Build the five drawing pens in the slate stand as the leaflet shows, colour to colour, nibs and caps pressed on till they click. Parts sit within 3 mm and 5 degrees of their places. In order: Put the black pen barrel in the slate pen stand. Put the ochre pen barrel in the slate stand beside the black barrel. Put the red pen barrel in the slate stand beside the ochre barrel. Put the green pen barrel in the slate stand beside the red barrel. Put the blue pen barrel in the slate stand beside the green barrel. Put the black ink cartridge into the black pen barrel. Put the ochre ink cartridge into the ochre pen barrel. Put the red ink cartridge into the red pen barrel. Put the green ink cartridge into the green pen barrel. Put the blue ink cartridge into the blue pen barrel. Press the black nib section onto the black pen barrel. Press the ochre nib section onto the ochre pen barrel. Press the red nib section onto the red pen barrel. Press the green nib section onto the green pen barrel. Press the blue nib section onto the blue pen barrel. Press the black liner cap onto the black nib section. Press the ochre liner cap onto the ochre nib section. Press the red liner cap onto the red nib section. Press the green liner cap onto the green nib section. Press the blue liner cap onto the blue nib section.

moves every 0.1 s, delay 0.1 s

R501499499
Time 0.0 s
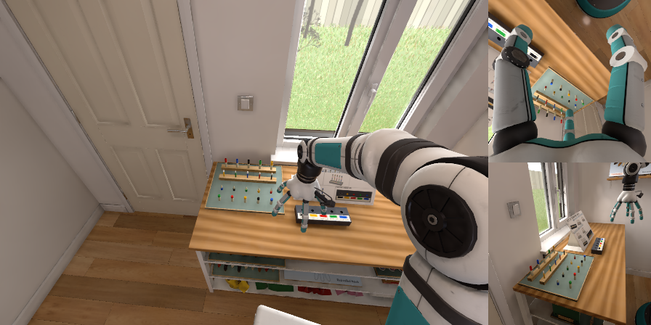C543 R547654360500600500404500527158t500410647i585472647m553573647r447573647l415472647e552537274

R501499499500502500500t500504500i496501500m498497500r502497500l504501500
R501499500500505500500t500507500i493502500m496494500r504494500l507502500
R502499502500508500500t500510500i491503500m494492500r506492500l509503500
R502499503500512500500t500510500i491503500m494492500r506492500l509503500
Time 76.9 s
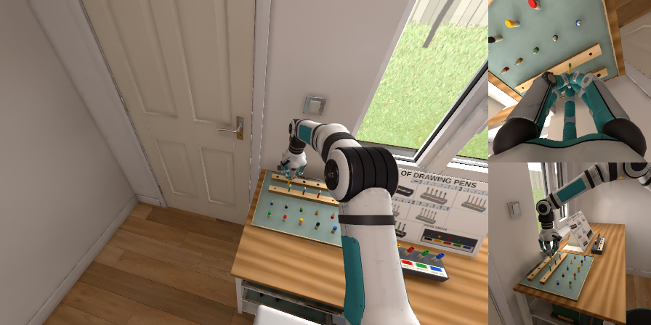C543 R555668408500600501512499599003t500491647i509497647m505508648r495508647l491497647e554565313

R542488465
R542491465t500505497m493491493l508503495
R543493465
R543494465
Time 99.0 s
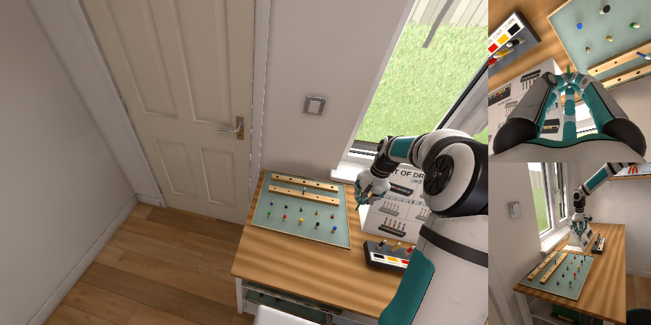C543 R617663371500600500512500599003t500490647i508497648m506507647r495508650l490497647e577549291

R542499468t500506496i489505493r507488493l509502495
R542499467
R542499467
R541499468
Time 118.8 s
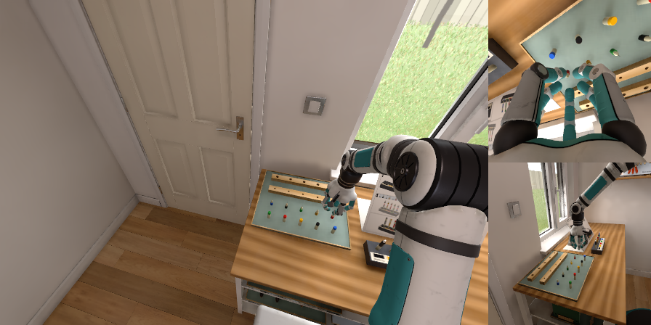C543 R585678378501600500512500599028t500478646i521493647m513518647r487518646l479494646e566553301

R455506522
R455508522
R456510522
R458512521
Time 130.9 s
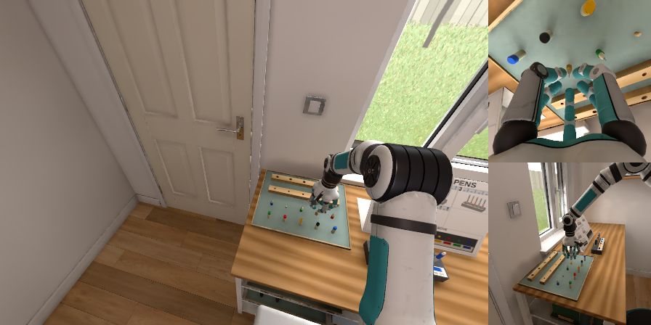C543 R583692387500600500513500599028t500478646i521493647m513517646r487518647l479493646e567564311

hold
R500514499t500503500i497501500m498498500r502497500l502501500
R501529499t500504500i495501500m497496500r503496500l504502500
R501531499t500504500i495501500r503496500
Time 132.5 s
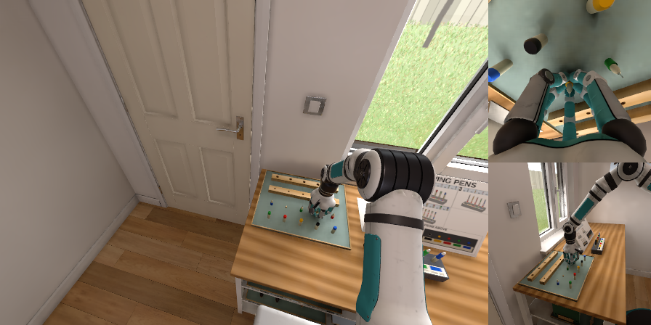C543 R583705387500600500513500599007t500487647i511496647m507509647r494509647l488496646e568571316

R503469497i489503494m495492495r506491494l508503496
R507461493t500506497l507503496
R515458487i490503494
R522460481r506492495
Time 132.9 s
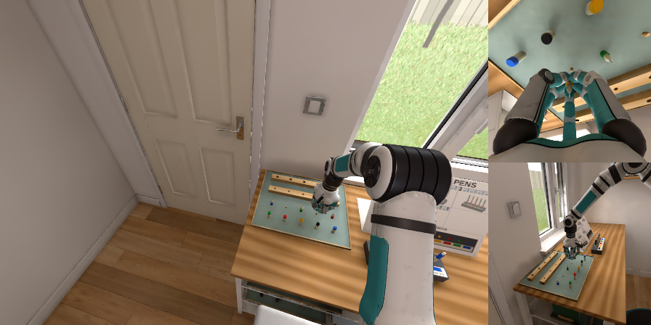C543 R584693386500600500513500599007t500487647i511496647m507509647r493509647l488496647e568563310

R529466476m496493496
R534472472
R537478469
R538482468i490503495
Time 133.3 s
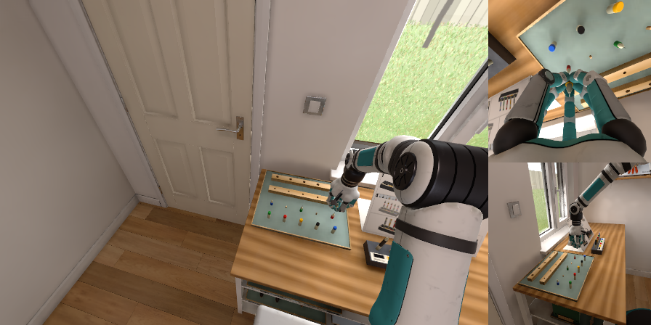C543 R598677375500600501513499599008t500487647i511496647m507509647r493509648l488496647e572552296

R539487468
R540490467
R540492467
R540494467
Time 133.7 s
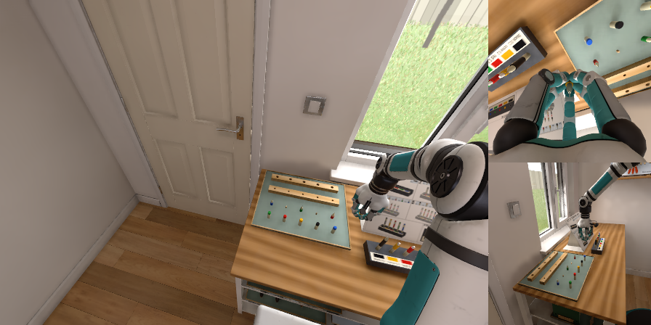C543 R615671361500600501513500599008t500487647i511496647m507509647r493509648l488496646e578548288

R540496466
R539497467
R534498471
R529499476
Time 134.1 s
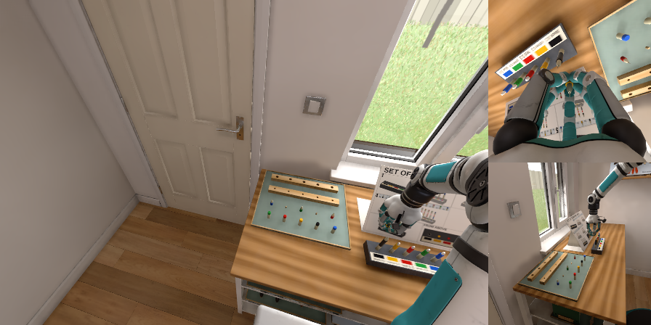C543 R633670348500600501513500599008t500487647i511496647m507509647r493509648l488496646e583546282

R521499482
R513499488
R506499494
hold
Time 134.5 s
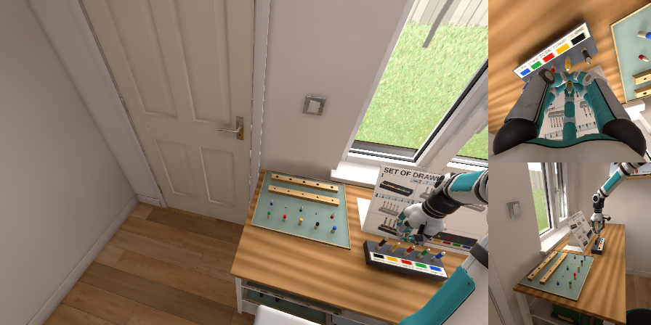C543 R641670341500600500513500599008t500487647i511496647m507509647r493509648l488496646e586547280

hold
hold
R500499499500499500500
R500501499
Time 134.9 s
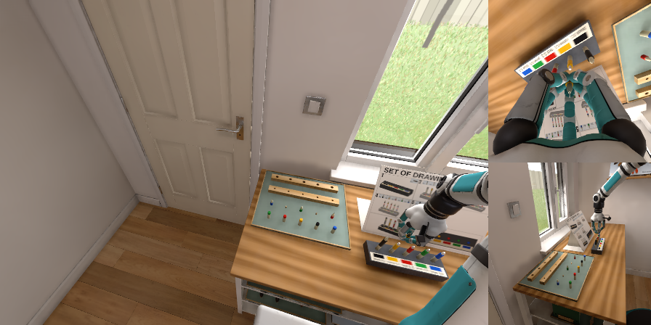C543 R641670341500600500513500599008t500487647i511496648m507509647r493509648l488496646e586547280

R499508500
R498516501
R499518500
R499517499
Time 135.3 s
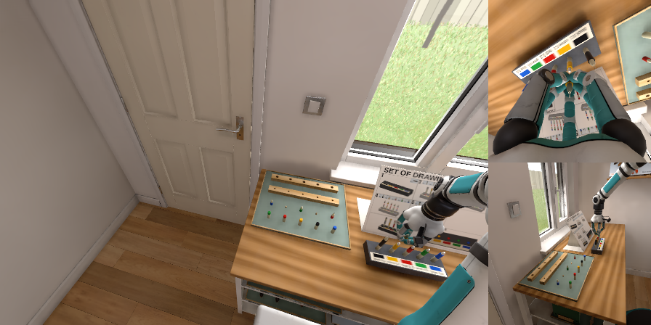C543 R641675341500600500512500599008t500487647i511496647m507509647r493509648l488496646e588549283

R500513499
R500509499
R500504499
hold
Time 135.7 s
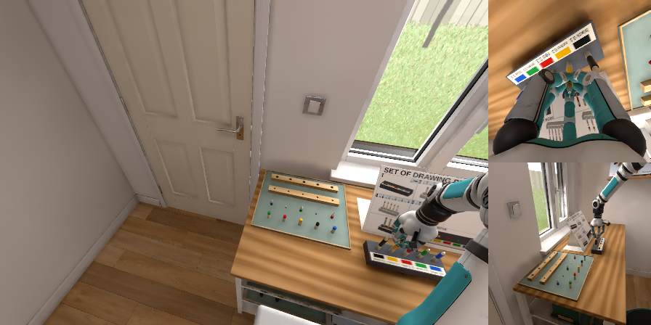C543 R641680341500600500512500599008t500487647i511496648m507509647r493509648l488496646e589550284

hold
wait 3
R499500500
hold
R499499499
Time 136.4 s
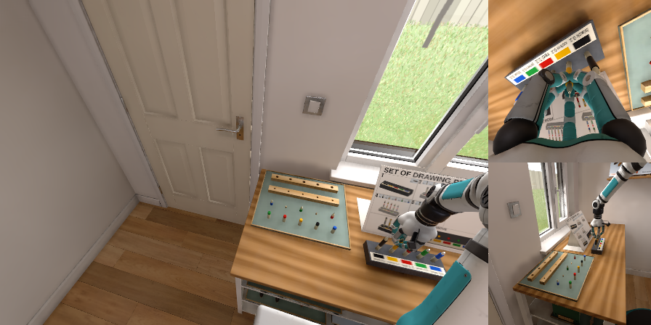C543 R641681341500600500512500599008t500487647i511496648m507509647r493509648l488496646e589551285

hold
hold
R500503499t500509495i485504491m493489493r508488491l512503493
R500506499t500513493i480506487m490485489r511483487l517505489
R500507499m490484489r512483487
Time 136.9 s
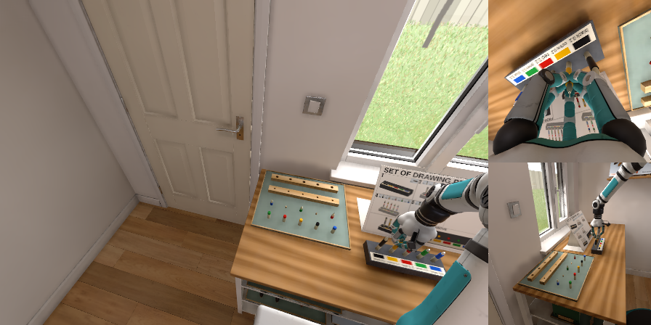C543 R641682341500600500512500599007t500487647i511496647m507509647r494508647l489495646e590551285

R500507499t500513492i480506486m490485489
R500506499
R499508499
hold
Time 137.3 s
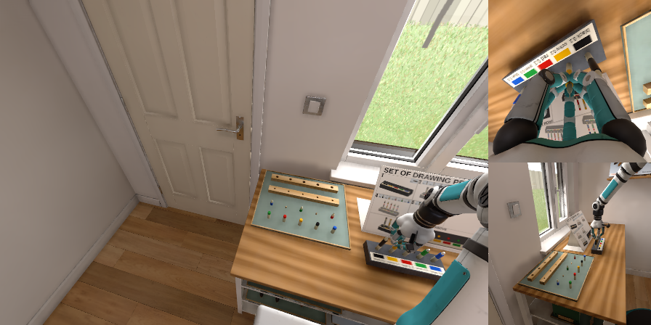C543 R641683342500600500512500599006t500488646i511497647m506509647r494508647l489495646e591552286

Ri481506488m489485488l516507489
hold
hold
R499505498t500507496i490503494m495492494r506492494l508504495
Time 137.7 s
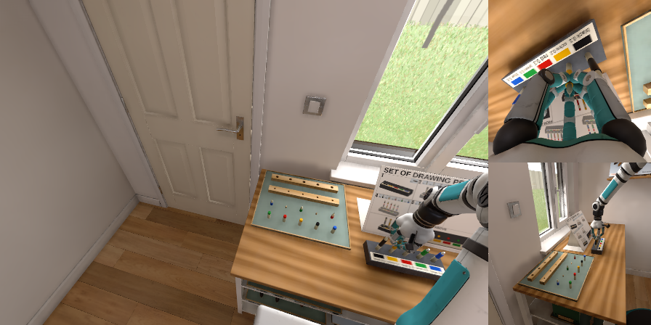C543 R641684342500600500512500599006t500488646i511497647m505509646r494508647l489495646e591552286

R499503498t500499500i499500500m501500500r500499500l500500501
R499502498i501500500r500501500l499500500
R499501499m501500500
R499500499t500500499i500500499r500501499l500500499
R500498499t500499500i501500500m500501500l499500500
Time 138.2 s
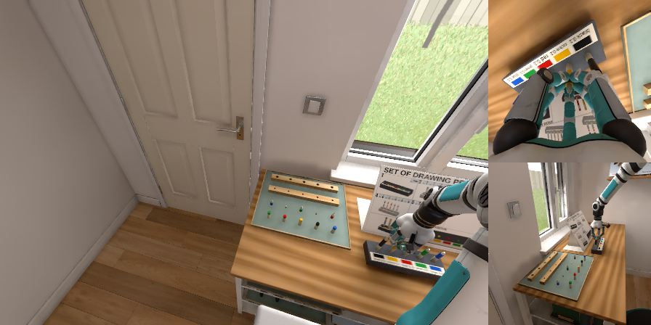C543 R641683342500600500512500599010t500486646i513496647m507511647r493510647l488494646e590552286

R500491499t500495500i505498500m503504500r497504500l496498500
R499482499t500490500i510496499m506508499r493509499l490498500
R497472500t500493500i507497499m505506500r495508500l492499500
R494467504t500497500i504498500r497505500l496500500
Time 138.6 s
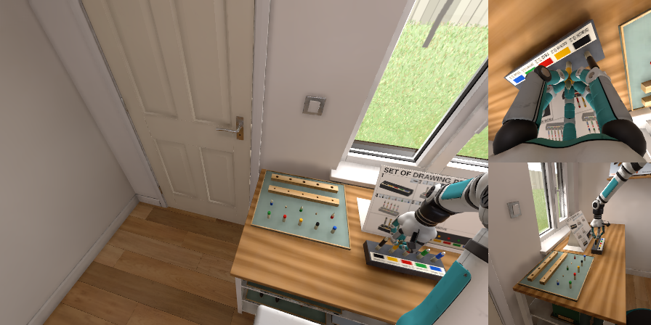C543 R640678341500600500512500599023t500479646i519494646m511515646r489515646l482493646e587549283

R483476517
R471489530t500501500
R465497536
R464501536
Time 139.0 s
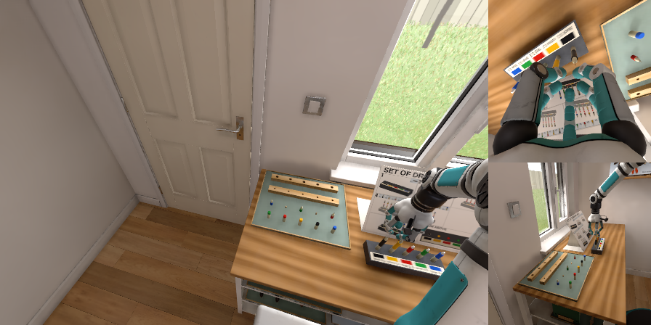C543 R631670351500600500512500599028t500478646i521493647m513517646r487518646l479493646e582548285

R464504535
R464506535
R466509535
R466514534
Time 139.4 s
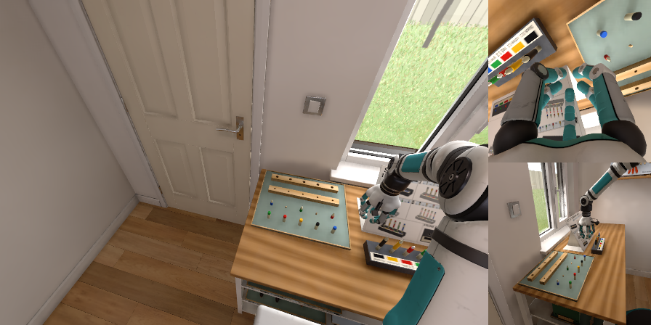C543 R615672367500600500512500599028t500478646i521493647m513517646r487518646l480493646e577551294

R468520532
R472525529
R479529521
R486530513
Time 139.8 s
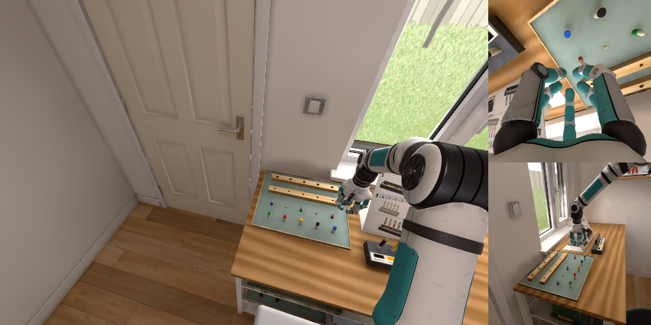C543 R602682380500600499512501599028t500478646i521493647m513517646r487518646l480493646e574559305

R493525506
R498517501
R500508499
hold
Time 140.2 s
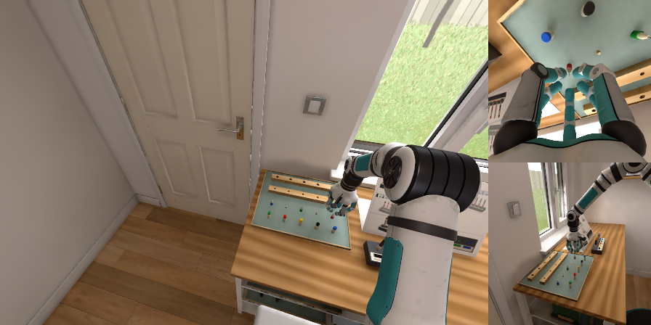C543 R599692383500600500512500599028t500478646i521493647m513517646r487518646l480493646e575564309

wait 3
R501499499
hold
R501499499
hold
hold
R501515498t500503500i497501500m498497500r502497500l502501500
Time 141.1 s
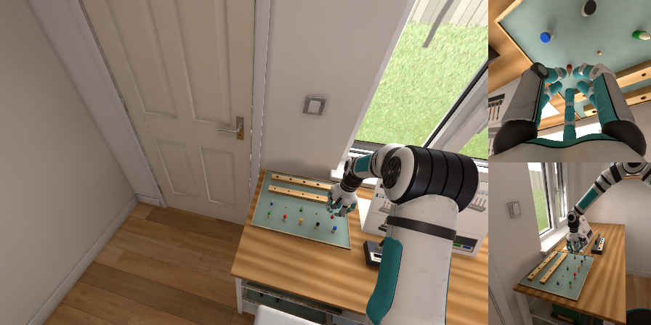C543 R599692383500600500512500599028t500478646i521493647m513517646r487518646l480493646e575564309

R501529498t500504500i495502500m497496500r503496500l503501500
R501531499t500504500m497496500r503496500l503501500
R501522499t500504500i495502500m497496500r503496500l504501500
R500511499t500504500i495502500m497496500r503496500l504501500
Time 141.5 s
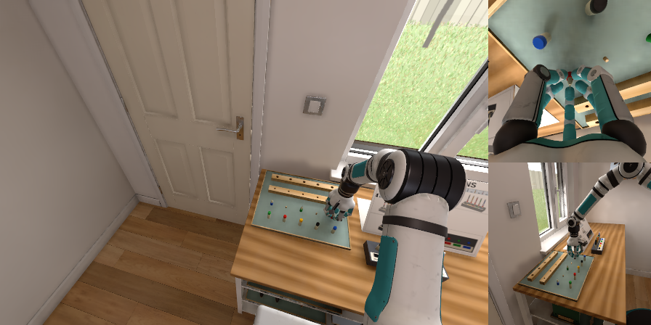C543 R599702383500600500512500599020t500482646i517494647m510514647r489515647l482494646e576569312

R500503499t500504500i495502500m497496500r503496500l504502500
Rt500504501i495502500m497495500r503495500l504502501
Rt500505500i494502499m497495499r503495499l504502500
Rt500500499i499500499m500499499r501498499l505502500
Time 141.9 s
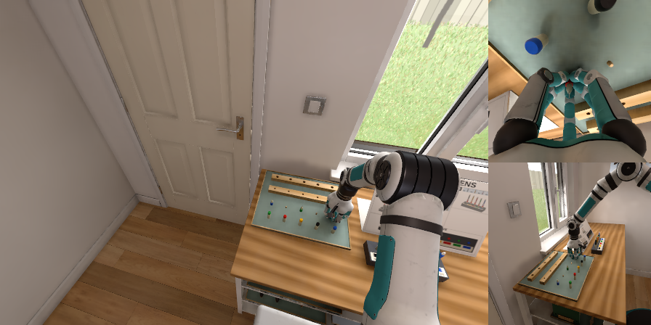C543 R599705383500600500512500599011t500486647i512496647m508511647r492511647l486496647e577571314

Rt500503498i496501497m497496497r503496497l503501498
Rt500507496i491503495m494492495r506493495l507502495
Rt500510496i487504493m491488493r508489493l511504493
R501497499t500510495m492488492
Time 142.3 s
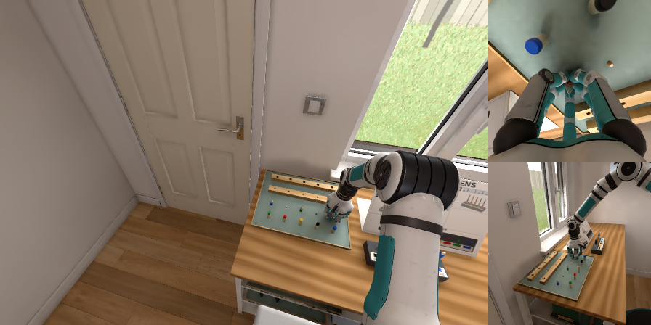C543 R599705383500600500512500599008t500487647i511497647m507510647r493510647l488496646e577571314

R501490499t500508496m493490493
R501481499i490503494r506491494l509503495
R503470497t500507496m493491494
R505463494i491503495m494491494l508503495
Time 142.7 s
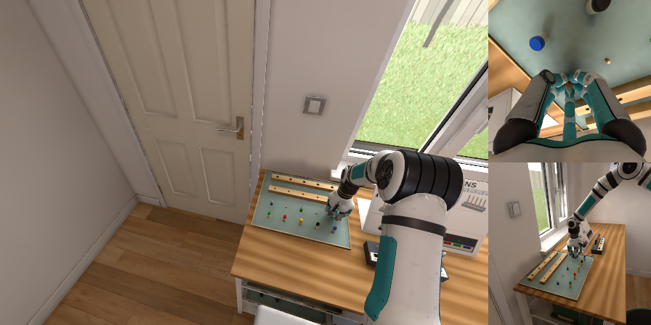C543 R599701383500600500512500599008t500488647i511497647m507509647r493510647l488496646e576568312

R512460489
R519461483
R525465477r505492495l508503496
R530471473
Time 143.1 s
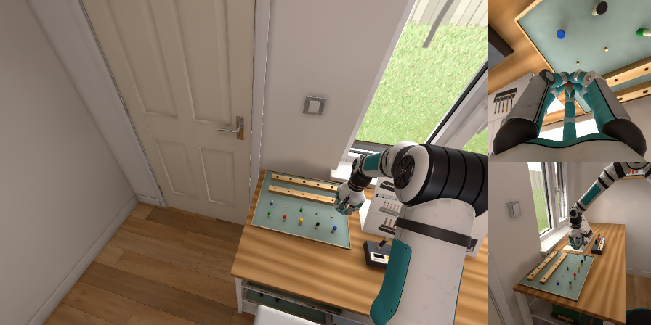C543 R605685379500600500512500599008t500488647i511497647m507509647r493509647l488496646e576559303

R533477471
R535482470t500507497i492503496m494492495
R536486468
R536489468
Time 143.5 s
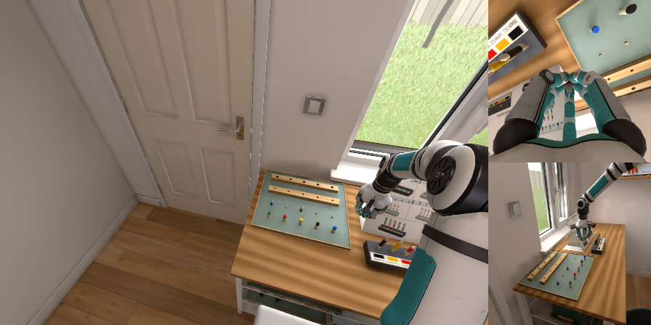C543 R621674365500600501512500599008t500487647i511496647m507509647r493509647l488496647e581551291

R536492468i491503495
R537493468
R537495467
R536497467
